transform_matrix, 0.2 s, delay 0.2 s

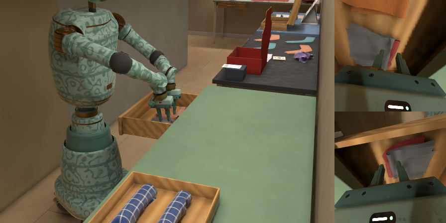R 477 -33 753, 11 16 -98, -99 -1 -11, 33. L 477 59 753, 11 -17 -98, 99 -1 11, 33. Base. Camera 1078 -1699 1512, -31 87 -38, 94 33 0
right matrix: 0.028 -0.994 0.106 0.477 -0.987 -0.011 0.158 -0.033 -0.156 -0.109 -0.982 0.753; gripper: 0.033
left matrix: 0.031 0.994 0.108 0.477 0.986 -0.013 -0.168 0.059 -0.165 0.111 -0.980 0.753; gripper: 0.033
base: 0.000 0.000 0.000

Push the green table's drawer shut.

right matrix: 0.025 -0.996 0.086 0.475 -0.987 -0.011 0.163 -0.034 -0.161 -0.089 -0.983 0.773
left matrix: 0.028 0.996 0.088 0.476 0.986 -0.013 -0.168 0.060 -0.166 0.091 -0.982 0.773
